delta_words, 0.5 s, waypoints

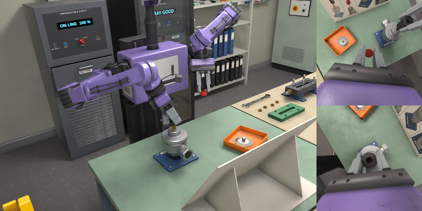R 30 481 880, 46 88 10, 21 0 -98, 40. L 155 434 1010, -1 82 -57, -100 0 2, 25. Camera 666, -3 44 90, 100 7 0

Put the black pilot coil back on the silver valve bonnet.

R left 1 down 25 tipaway 0 close 39 L right 0 close 25
